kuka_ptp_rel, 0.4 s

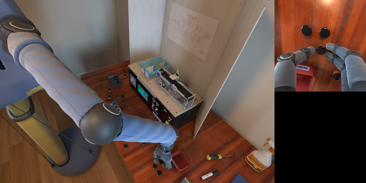R joints 64 83 -110 81 -44 3 0, 461 -849 30, 1 0 -100, 0 100 0, 30, tips 0 -27 176, 15 26 178, -15 26 178. Torso joints 899. Base. Camera 91 -1060 1077, 43 56 -71, 80 -60 1

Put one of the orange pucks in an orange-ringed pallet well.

PTP_REL {A1 -0.01, A2 -0.10, A3 0.03, A4 -0.23, A5 -0.03, A6 0.13, A7 -0.08}
GRIP(30.3)
